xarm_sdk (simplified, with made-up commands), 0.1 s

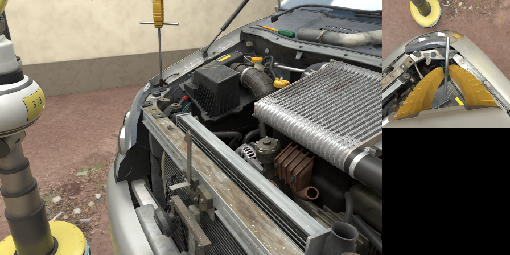R 617 193 1291, 0 0 -100, 4 100 0, 12. Camera 755 -1155 1480, -1 90 -43, 100 1 0
arm.set_servo_cartesian([617.1, 193.1, 1290.5, -179.8, 0.1, 177.7])
arm.set_gripper_position(93)

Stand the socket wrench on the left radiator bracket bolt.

arm.set_servo_cartesian([617.1, 193.1, 1310.5, -179.8, 0.1, 164.7])
arm.set_gripper_position(402)
